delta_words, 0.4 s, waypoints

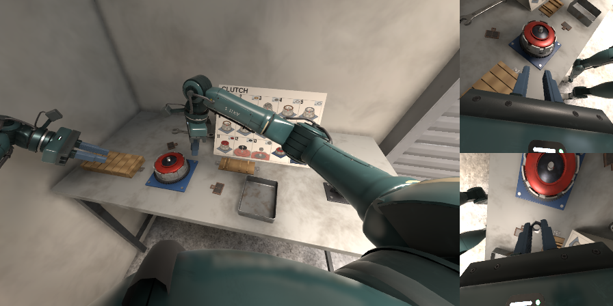R -122 384 415, -18 98 -5, -29 0 96, 18. L -411 377 379, 73 65 23, 30 -1 -95, 26. Base. Head -19 44. Camera 534, 0 69 72, 100 0 0

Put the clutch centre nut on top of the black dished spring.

R left 94 down 5 away 19 tipaway 1 cw 10 tipleft 1 close 18 L up 1 tipaway 0 B500500500 E504495
